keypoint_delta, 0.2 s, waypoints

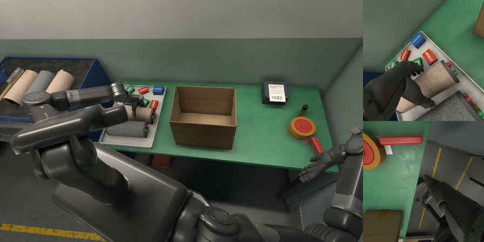R 364 792 303, -78 43 45, 27 88 -38, 27, tips 56 104 75, 26 141 100, 4 150 106, -18 145 98, -40 123 85. L -348 880 638, -6 96 -27, -23 -28 -93, 88, tips 15 5 125, 21 -99 125, 4 -99 125, -13 -99 122, -28 -97 106. Base. Camera 945, -10 84 53, 99 12 0

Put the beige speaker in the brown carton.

R500500500499496501501504498i500503496m500503496r500500500l500499500 L499521499499498497501501505t500501500m500500500r500500500l500498499 B500500500
